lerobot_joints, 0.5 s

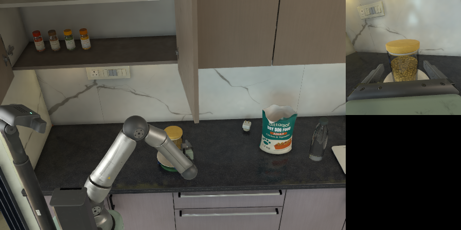R joints 56 36 -13 117 -85 -86 29, 427 -351 145, 95 29 -15, 29 -96 0, 110. Torso joints 424. Camera -1010 -435 1452, 79 5 -61, 2 -100 -5
{"j1.pos": 55.9, "j2.pos": 35.5, "j3.pos": -13.4, "j4.pos": 116.9, "j5.pos": -85.1, "j6.pos": -86.5, "j7.pos": 29.0, "grip.pos": 100, "t1.pos": 423.7}

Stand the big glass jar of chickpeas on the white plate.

{"j1.pos": 61.2, "j2.pos": 30.9, "j3.pos": -17.5, "j4.pos": 116.9, "j5.pos": -92.7, "j6.pos": -92.3, "j7.pos": 32.7, "grip.pos": 100, "t1.pos": 423.7}
